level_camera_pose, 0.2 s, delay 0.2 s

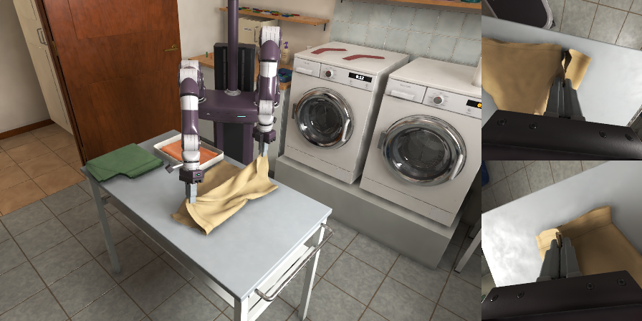R -180 819 999, 0 92 -40, -68 29 67, 6. L 114 756 1260, 0 100 1, 75 0 -66, 3. Base. Camera 1727, 1 54 84, 100 -2 0
R455705500500592460432529567006 L529689565500600501575500434003 B500500500

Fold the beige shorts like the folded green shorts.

R460705496500592460432530567004 L534689561501600500575500434001 B485480500
